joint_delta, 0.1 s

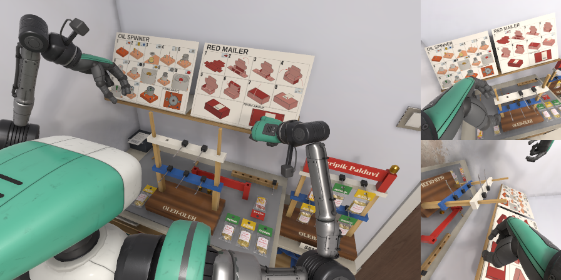R joints 27 72 26 113 100 -84 -59, 437 -372 421, 67 -14 -73, 29 95 8, 15, tips 15 26 125, 15 68 126, 7 43 74, -10 40 66, -21 39 60. L joints 109 28 -36 96 84 -113 67, 395 65 570, -4 -40 -92, -99 12 -1, 43, tips 15 -18 125, 24 -76 126, 7 -76 126, -10 -40 66, -21 -39 59. Torso joints 290. Base. Camera -156 -262 841, 80 8 -59, 12 -99 3

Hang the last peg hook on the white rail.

R487477530490494477483499t500500500i500500500m500500500r500501499l500500500 L513480489494495499513501t500500500i500500500m500500500r500500499l500500500 B504515500
